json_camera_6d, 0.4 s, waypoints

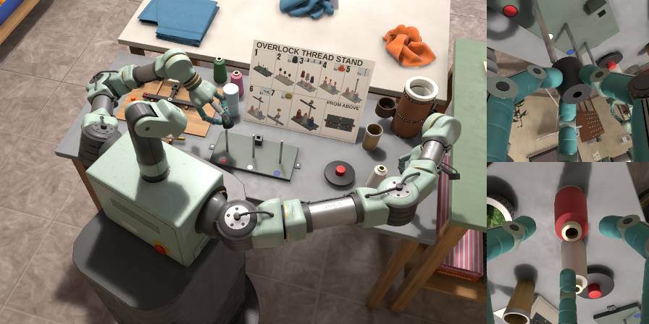R 521 55 1407, 1 59 81, -98 18 -12, 65, tips 0 -41 146, 35 20 147, -35 20 147. L -65 -141 1519, 57 66 49, 40 -75 53, 24, tips 0 21 146, 13 -7 145, -21 -13 146. Base. Camera 1321, -1 -59 -81
{"right": {"position": [0.521, 0.055, 1.407], "rotation": [0.216, 0.790, -0.574, -0.976, 0.179, -0.122], "gripper": 0.065, "thumb": [0.000, -0.041, 0.146], "index": [0.035, 0.020, 0.147], "middle": [-0.035, 0.020, 0.147]}, "left": {"position": [-0.065, -0.141, 1.519], "rotation": [-0.715, 0.107, 0.691, 0.400, -0.748, 0.530], "gripper": 0.024, "thumb": [0.000, 0.021, 0.146], "index": [0.013, -0.007, 0.145], "middle": [-0.021, -0.013, 0.146]}, "base": [0.000, 0.000, 0.000]}

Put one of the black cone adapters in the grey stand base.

{"right": {"position": [0.521, 0.055, 1.407], "rotation": [0.217, 0.790, -0.574, -0.976, 0.179, -0.122], "gripper": 0.066, "thumb": [0.000, -0.041, 0.146], "index": [0.035, 0.020, 0.147], "middle": [-0.035, 0.020, 0.147]}, "left": {"position": [-0.069, -0.137, 1.514], "rotation": [-0.581, -0.197, 0.790, 0.607, -0.751, 0.259], "gripper": 0.009, "thumb": [-0.001, 0.007, 0.140], "index": [0.008, -0.004, 0.143], "middle": [-0.005, 0.003, 0.136]}, "base": [0.000, 0.000, 0.000]}
